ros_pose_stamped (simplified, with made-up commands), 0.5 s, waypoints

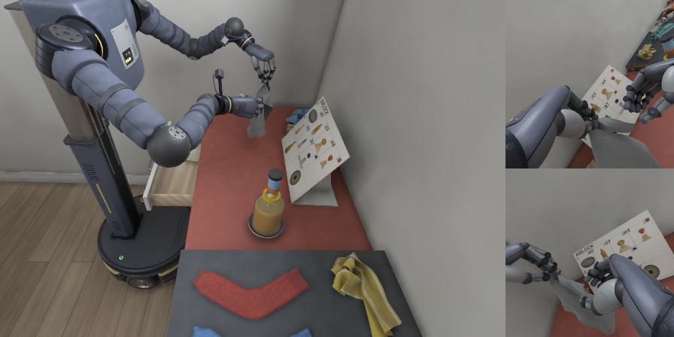R 532 67 1075, 28 91 -31, 95 -30 0, 25, tips 15 27 124, 21 67 126, 4 67 125, -13 67 121, -28 70 110. L 573 139 1123, 29 -18 -94, -79 50 -34, 0, tips 15 -40 125, 22 -50 126, 4 -50 126, -13 -47 122, -28 -49 110. Base. Camera 492 -847 1572, 5 73 -69, 100 1 8
right_pose: {position: {x: 0.5322, y: 0.0670, z: 1.0752}, orientation: {x: -0.652, y: -0.479, z: -0.473, w: 0.349}}
right_gripper: {position: 0.0251}
right_thumb: {thumb_x: 0.0152, thumb_y: 0.0270, thumb_z: 0.1245}
right_index: {index_x: 0.0210, index_y: 0.0672, index_z: 0.1257}
right_middle: {middle_x: 0.0038, middle_y: 0.0670, middle_z: 0.1255}
right_ring: {ring_x: -0.0128, ring_y: 0.0670, ring_z: 0.1212}
right_little: {little_x: -0.0275, little_y: 0.0696, little_z: 0.1096}
left_pose: {position: {x: 0.5730, y: 0.1393, z: 1.1234}, orientation: {x: -0.475, y: 0.863, z: -0.151, w: 0.084}}
left_gripper: {position: 0.0000}
left_thumb: {thumb_x: 0.0149, thumb_y: -0.0398, thumb_z: 0.1248}
left_index: {index_x: 0.0223, index_y: -0.0502, index_z: 0.1257}
left_middle: {middle_x: 0.0042, middle_y: -0.0499, middle_z: 0.1258}
left_ring: {ring_x: -0.0129, ring_y: -0.0474, ring_z: 0.1215}
left_little: {little_x: -0.0280, little_y: -0.0494, little_z: 0.1096}
base: {forward: 0.0000, left: 0.0000, turn_left: 0.000}

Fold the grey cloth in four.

right_pose: {position: {x: 0.5399, y: 0.0929, z: 1.0670}, orientation: {x: -0.652, y: -0.479, z: -0.473, w: 0.348}}
right_gripper: {position: 0.0253}
right_index: {index_x: 0.0211, index_y: 0.0675, index_z: 0.1255}
right_middle: {middle_x: 0.0040, middle_y: 0.0678, middle_z: 0.1253}
right_ring: {ring_x: -0.0126, ring_y: 0.0678, ring_z: 0.1215}
right_little: {little_x: -0.0280, little_y: 0.0688, little_z: 0.1098}
left_pose: {position: {x: 0.5730, y: 0.1390, z: 1.1239}, orientation: {x: -0.475, y: 0.863, z: -0.152, w: 0.084}}
left_thumb: {thumb_x: 0.0162, thumb_y: -0.0567, thumb_z: 0.1182}
left_index: {index_x: 0.0204, index_y: -0.0389, index_z: 0.1208}
left_middle: {middle_x: 0.0046, middle_y: -0.0445, middle_z: 0.1230}
left_ring: {ring_x: -0.0129, ring_y: -0.0473, ring_z: 0.1215}
left_little: {little_x: -0.0279, little_y: -0.0494, little_z: 0.1096}
base: {forward: 0.0002, left: 0.0000, turn_left: 0.000}
